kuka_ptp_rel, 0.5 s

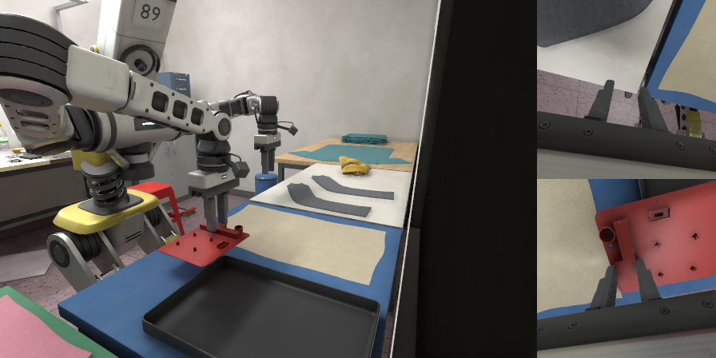R joints 112 31 -114 117 -77 72 -93, 364 -95 68, 0 0 -100, -12 -99 0, 27. L joints 122 73 -116 130 -80 88 -128, 325 279 105, 0 0 -100, -4 -100 0, 35. Torso joints 298. Base. Camera 692 -574 319, -38 89 -26, 92 39 0

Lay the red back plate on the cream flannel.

R: PTP_REL {A1 -5.87, A2 -19.67, A3 4.48, A4 -25.65, A5 3.87, A6 3.15, A7 -4.90}
R: GRIP(0.0)
